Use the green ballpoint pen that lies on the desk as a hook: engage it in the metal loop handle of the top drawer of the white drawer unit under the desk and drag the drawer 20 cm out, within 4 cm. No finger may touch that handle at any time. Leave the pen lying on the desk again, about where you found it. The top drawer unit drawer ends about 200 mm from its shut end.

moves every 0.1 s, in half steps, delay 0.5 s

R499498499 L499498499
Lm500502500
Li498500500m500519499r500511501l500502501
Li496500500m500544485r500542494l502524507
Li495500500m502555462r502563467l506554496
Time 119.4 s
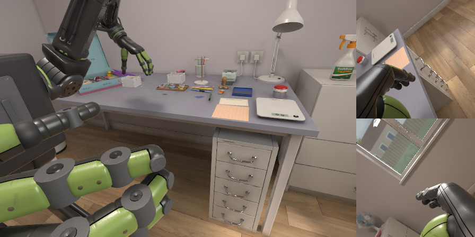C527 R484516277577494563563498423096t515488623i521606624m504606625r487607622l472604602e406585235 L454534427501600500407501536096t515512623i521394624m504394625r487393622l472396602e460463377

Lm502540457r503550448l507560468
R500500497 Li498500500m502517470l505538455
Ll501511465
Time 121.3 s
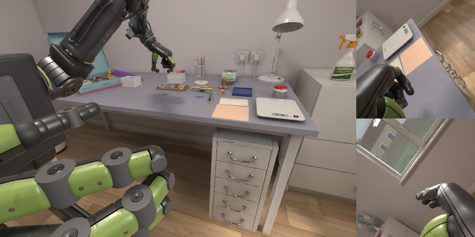C527 R484516277577494563563498423096t515488623i521606624m504606625r487607622l472604602e406585234 L486542448502600504406500533019t517478607i517431608m506457574r490460566l479461560e471475388

L579530551506498497500t500497500i500501500m500499500r499500500l500499500
L579532551506496497500t501493498i501506498m500500499r500500499l500500499
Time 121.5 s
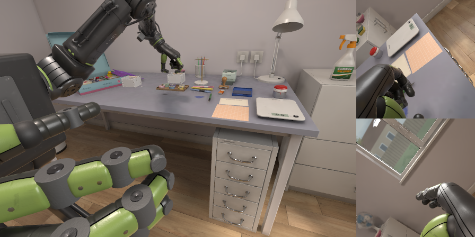C527 R484516277577494563563498423096t515488623i521606624m504606625r487607622l472604602e406585234 L495545453502600505406500533017t517476607i517432607m506457574r490460566l479461560e473479393

L578536550507496496500t500500501i499498501m500500501r500500501l501500500
L576540548507498496500
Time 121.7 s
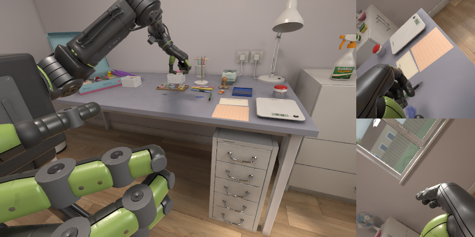C527 R484516277577494563563498423096t515488623i521606624m504606625r487607622l472604602e406585234 L502547458502600507405500532018t517477607i517432607m506457574r490460566l479461560e474481395

L573546546507498496500
L566552544507496496500
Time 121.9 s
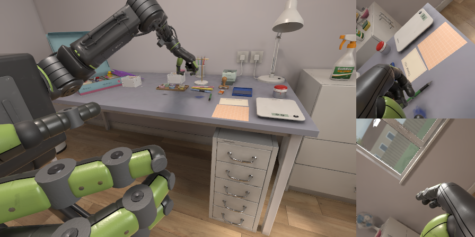C527 R484516277577494563563498423096t515488623i521606624m504606625r487607622l472604602e406585234 L513551465503600508405501531014t517474606i518435606m506457574r490460565l478461559e475489403

L552554536507496496500i500499500
L531550523507496496500
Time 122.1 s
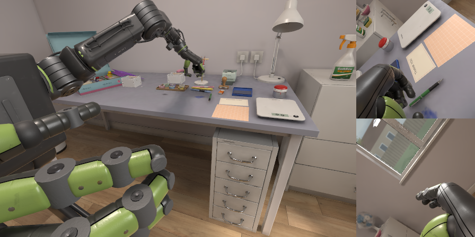C527 R484516277577494563563498423096t515488623i521606624m504606625r487607622l472604602e406585234 L520554469503600509405500530012t517473606i518435607m506456574r490460566l478461559e476492406

L514534511506496494500
L506514503
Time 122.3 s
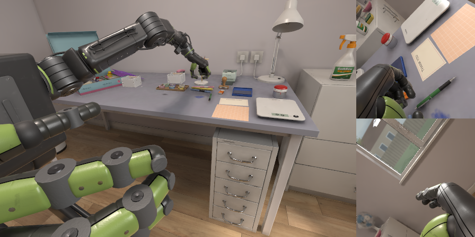C527 R484516277577494563563498423096t515488623i521606624m504606625r487607622l472604602e406585234 L528559474504599511404500530012t517472606i517434607m506457574r490460566l479461559e476499412

hold
hold
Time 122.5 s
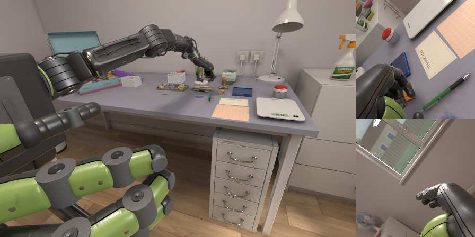C527 R484516277577494563563498423096t515488623i521606624m504606625r487607622l472604602e406585234 L537567480504599513404500528014t517473607i517433607m506457574r490460566l479461559e473513423

hold
hold
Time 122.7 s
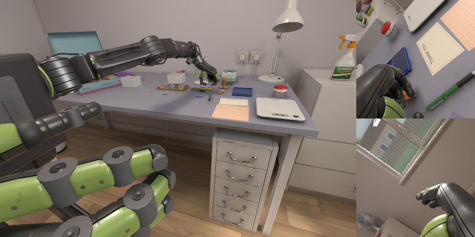C527 R484516277577494563563498423096t515488623i521606624m504606625r487607622l472604602e406585234 L540572482505599516404501527014t517473607i517432607m506457574r490460566l479461559e473517424

L496496499
hold
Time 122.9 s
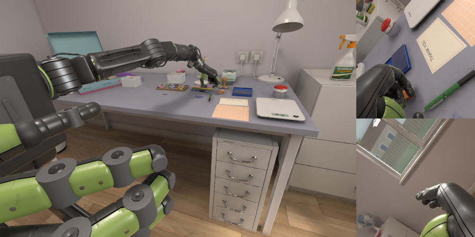C527 R484516277577494563563498423096t515488623i521606624m504606625r487607622l472604602e406585234 L541573483506598516404502526014t517473607i517432607m506457574r490460566l479461559e473517424

L496494496
hold
hold
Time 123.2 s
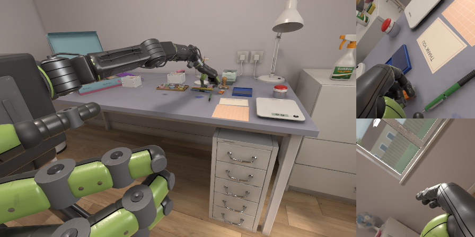C527 R484516277577494563563498423096t515488623i521606624m504606625r487607622l472604602e406585234 L541573483507598516404502526014t517473607i517432607m506457574r490460566l479461559e472517424

L499498499
L500502497t500499500
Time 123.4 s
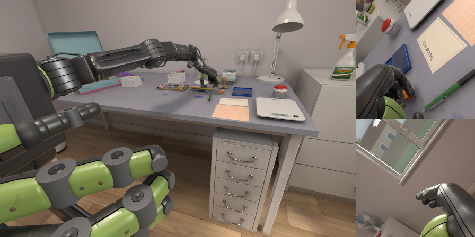C527 R484516277577494563563498423096t515488623i521606624m504606625r487607622l472604602e406585234 L540573483506598516403502526014t517473607i517432607m506457574r490460566l479461559e473517424

L503522492500502500500t501495498i501504498m500500499r500500499
L506540486500504500500t500498499i500503500m500499500r500501500
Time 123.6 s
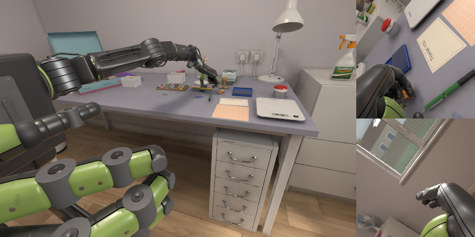C527 R484516277577494563563498423096t515488623i521606624m504606625r487607622l472604602e406585234 L540573483507598516403502526014t517473607i517432607m506457574r490460566l479461559e473516423

L503540489t501494498i501506498m500500499r500500499l500500499
L500530494t501488495i502511495m500500497r500500497l500500497
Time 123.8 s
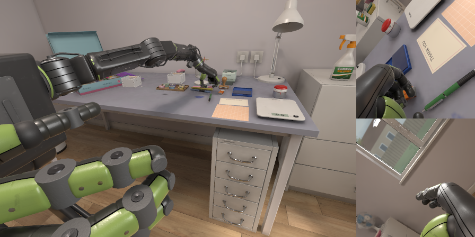C527 R484516277577494563563498423096t515488623i521606624m504606625r487607622l472604602e406585234 L540573482507598516404502526014t517473607i517432607m506457574r490460566l479461559e473516423

L497522497t500499500i500502500m500501500r500499500l500500501
L499516499t499506502i499495503m500500502
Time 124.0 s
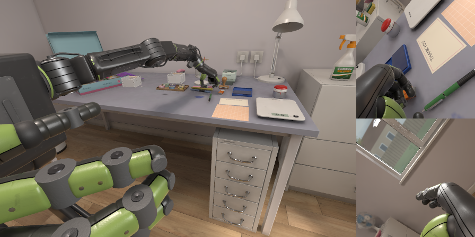C527 R484516277577494563563498423096t515488623i521606624m504606625r487607622l472604602e406585234 L540573482506598516403502526014t517473607i517432607m506457574r490460566l479461559e473516423

L499506499m500500502r500500502l500500502
hold
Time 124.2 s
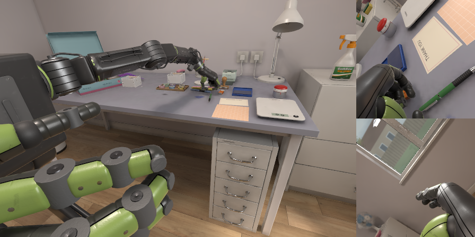C527 R484516277577494563563498423096t515488623i521606624m504606625r487607622l472604602e406585234 L541578481506598516404502528010t518470606i518435606m506456574r490460566l479461559e473519423

Lt500501501
hold
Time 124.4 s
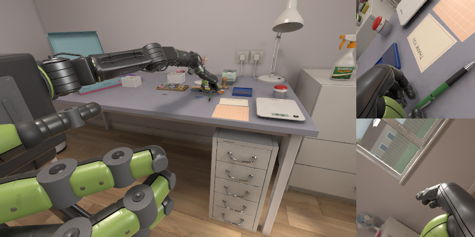C527 R484516277577494563563498423096t515488623i521606624m504606625r487607622l472604602e406585234 L541582481507598516404502528000t518463603i519442604m506456572r490460564l479461557e474522423

L497498497
L497502497
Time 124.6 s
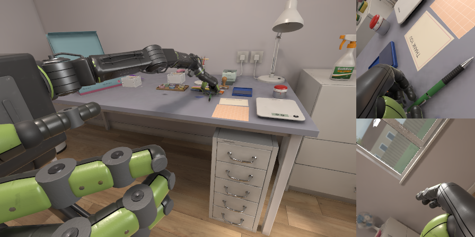C527 R484516277577494563563498423096t515488623i521606624m504606625r487607622l472604602e406585234 L542584481507598516404502528007t517469605i518437607m506457574r490459566l479461560e473523424

L499504499
hold
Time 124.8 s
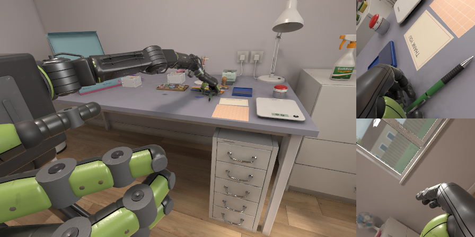C527 R484516277577494563563498423096t515488623i521606624m504606625r487607622l472604602e406585234 L542584481507598516404502528010t517471606i518435608m506457574r490460566l479461560e473523424

hold
Lt500495500i500505501
hold
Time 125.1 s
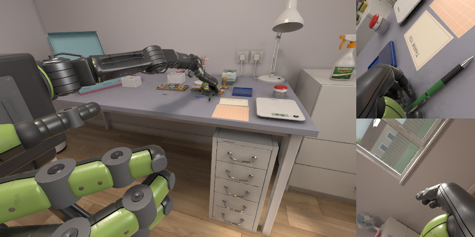C527 R484516277577494563563498423096t515488623i521606624m504606625r487607622l472604602e406585234 L541584481507598516404502528010t517471607i518435608m506457574r490460566l479461560e473523423

Li500505500
Li500505500
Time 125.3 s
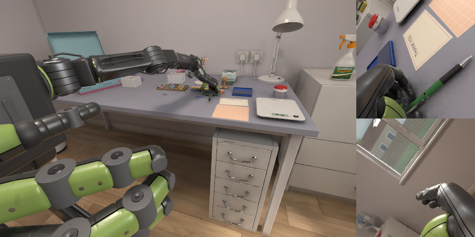C527 R484516277577494563563498423096t515488623i521606624m504606625r487607622l472604602e406585234 L542585481507598516404502528010t517471607i518435607m506457574r490460566l479461560e473523424

Lt500499500i500505500
Lt500498500i500502500
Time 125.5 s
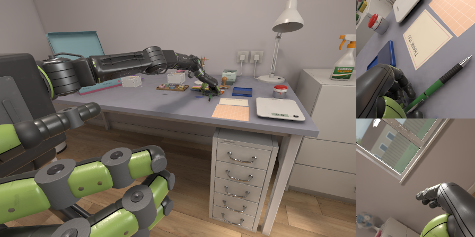C527 R484516277577494563563498423096t515488623i521606624m504606625r487607622l472604602e406585234 L542585481507598516404502528010t517471607i518435607m506457574r490460566l479461560e473523424

Lt501494496i501507496m500500499r500500499l500500499
Lt502485490i503514490m500500497r500500497l500500497
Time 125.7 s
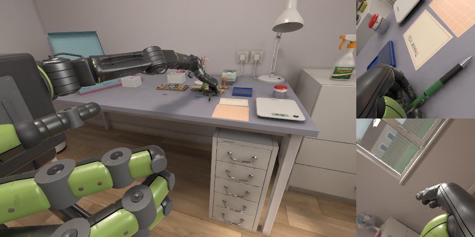C527 R484516277577494563563498423096t515488623i521606624m504606625r487607622l472604602e406585234 L542585481507598516404502528003t517466607i518439608m506457574r490460566l479461560e473523424

L496498496499500501500t503479486i505520485m500500497l501500497
L487496487492500503500t502483490i504518487m500500497r500500497
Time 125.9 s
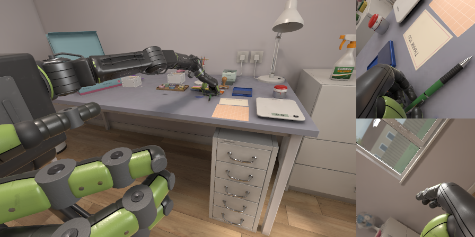C527 R484516277577494563563498423096t515488623i521606624m504606625r487607622l472604602e406585234 L542585481507598516404502528002t517466607i518442608m506457574r490460566l479461560e473523424

L479494476483500506500t502487494i503515492m500500497r500500497l501499498
L475496472480500508500t502492497i502511495m500500497l501499498
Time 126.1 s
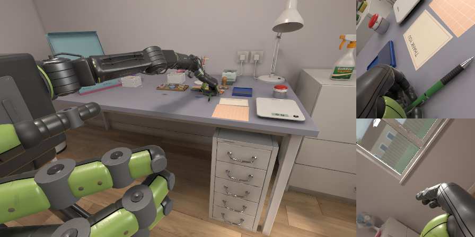C527 R484516277577494563563498423096t515488623i521606624m504606625r487607622l472604602e406585234 L542585481507598516404502528001t517465606i518442608m506457574r490460566l479461559e473523424

L475498474480500508500t502494498i502509496m500500497r500500497l500500498
L483498483486500506500m500500497r500500497l500500498
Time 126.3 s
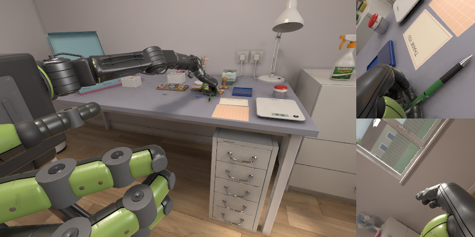C527 R484516277577494563563498423096t515488623i521606624m504606625r487607622l472604602e406585234 L541585481506599516404502528000t517462603i519444606m506457571r490460564l479461557e473523424

Li502510494m500500497l500500498
Lm500500497r500499497l500499498
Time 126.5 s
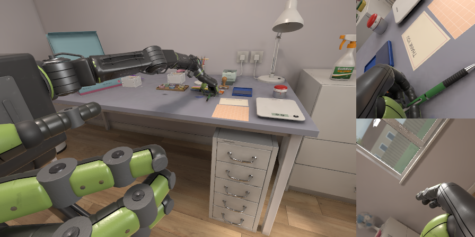C527 R484516277577494563563498423096t515488623i521606624m504606625r487607622l472604602e406585234 L539585478504599510404501528000t517462604i519444606m506457570r490460562l479460556e473522424

hold
L499496499m500499498l500499498
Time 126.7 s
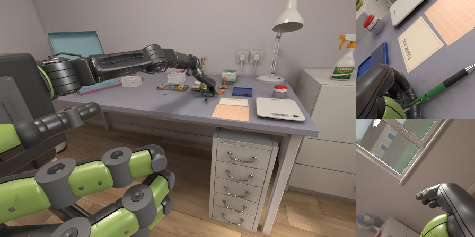C527 R484516277577494563563498423096t515488623i521606624m504606625r487607622l472604602e406585234 L537585475501600502404500528000t517463605i519444608m506457568r490460561l479460555e473522424

L499492499r499499499
L497486497
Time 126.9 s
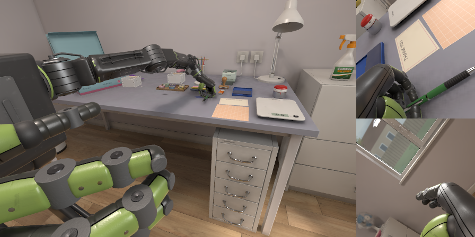C527 R484516277577494563563498423096t515488623i521606624m504606625r487607622l472604602e406585234 L536585474500600500404500527000t518463605i521444608m506457566r490460559l479460553e473522424

L497478497
L497470497t502493497m500499500r500498499l500499500
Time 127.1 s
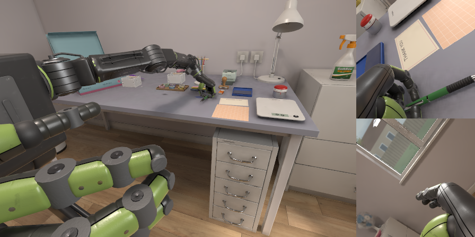C527 R484516277577494563563498423096t515488623i521606624m504606625r487607622l472604602e406585234 L536585474500600500404500528000t517463605i522445608m506457564r490459557l479459552e473522424

L499458499
L499454499
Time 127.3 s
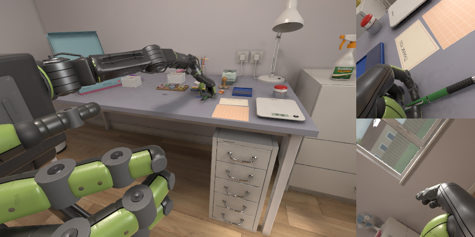C527 R484516277577494563563498423096t515488623i521606624m504606625r487607622l472604602e406585234 L536585475500600500404500528000t517463605i522445608m506456563r490459557l478459551e473522424

L497468497
hold
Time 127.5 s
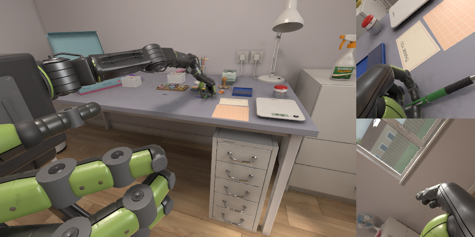C527 R484516277577494563563498423096t515488623i521606624m504606625r487607622l472604602e406585234 L536583474500600500404500528000t517463605i522445608m506456563r490458556l478459551e473521424

hold
Lt503493498i498510493
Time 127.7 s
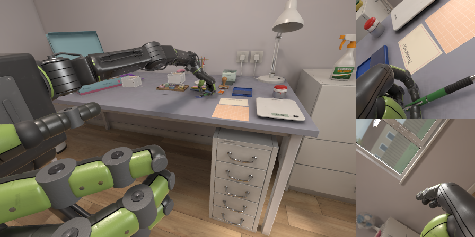C527 R484516277577494563563498423096t515488623i521606624m504606625r487607622l472604602e406585234 L536579474500600500404500528000t517463605i522445608m506455563r490457556l478458551e473518424

L500494497501502499500
L507478484510504496500
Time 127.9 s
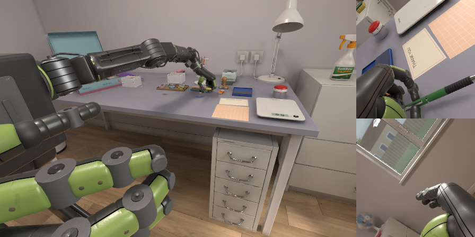C527 R484516277577494563563498423096t515488623i521606624m504606625r487607622l472604602e406585234 L536575474500600500404500528000t517463605i522445608m506455563r490457556l478458551e473516423

L516458468517504492500
L526438446525506489500t503491496i498511492
